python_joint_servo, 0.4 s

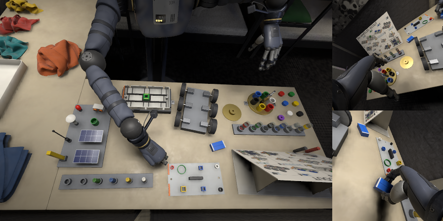R joints 75 24 -79 50 89 -49 -21, 726 -148 35, 0 0 -100, 75 66 0, 32, tips 15 23 124, 23 70 125, 6 70 125, -10 41 57, -21 40 52. L joints 95 89 -72 129 80 -79 41, 429 354 253, 0 0 -100, -100 0 0, 96, tips 15 12 123, 21 -106 124, 4 -106 125, -13 -107 122, -28 -104 102. Torso joints 702. Base. Camera 864 -182 744, -44 15 -89, 20 98 6
right.servo_j([1.301, 0.423, -1.375, 0.879, 1.545, -0.858, -0.366])
right.gripper.move(0.032)
right.move_thumb(0.015, 0.023, 0.124)
right.move_index(0.023, 0.070, 0.125)
right.move_middle(0.006, 0.070, 0.125)
right.move_ring(-0.010, 0.041, 0.057)
right.move_little(-0.021, 0.040, 0.052)
left.servo_j([1.657, 1.549, -1.259, 2.256, 1.404, -1.387, 0.720])
left.gripper.move(0.096)
left.move_thumb(0.015, 0.012, 0.123)
left.move_index(0.021, -0.106, 0.124)
left.move_middle(0.004, -0.106, 0.125)
left.move_ring(-0.013, -0.107, 0.122)
left.move_little(-0.028, -0.104, 0.102)
torso.move(0.702)
base.move(0.000, 0.000, 0.000)

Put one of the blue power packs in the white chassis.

right.servo_j([1.308, 0.537, -1.299, 1.032, 1.704, -1.036, -0.685])
right.gripper.move(0.017)
right.move_thumb(0.016, 0.033, 0.122)
right.move_index(0.023, 0.066, 0.124)
right.move_middle(0.006, 0.066, 0.123)
right.move_ring(-0.010, 0.043, 0.056)
right.move_little(-0.021, 0.042, 0.051)
left.servo_j([1.658, 1.549, -1.259, 2.255, 1.405, -1.388, 0.719])
